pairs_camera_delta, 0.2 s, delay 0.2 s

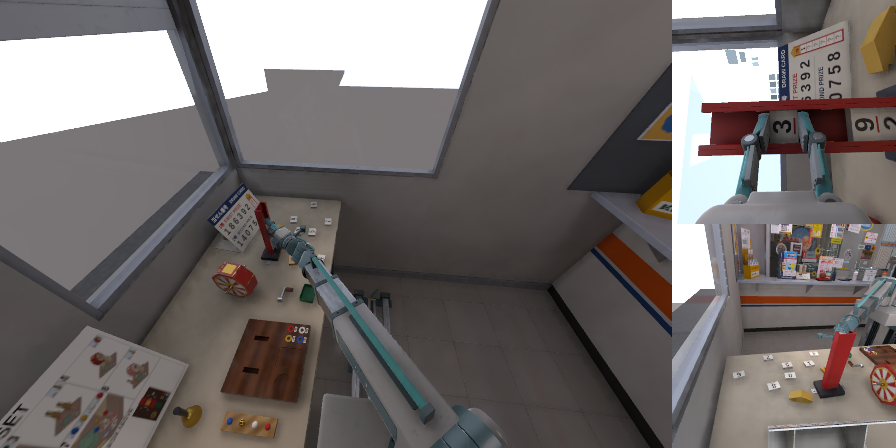R -291 7 965, -73 -47 50, 0 73 68, 35. Camera 1597, 0 -73 -68

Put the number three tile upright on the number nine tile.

position x=+0 y=+34 z=+32 grip=+15
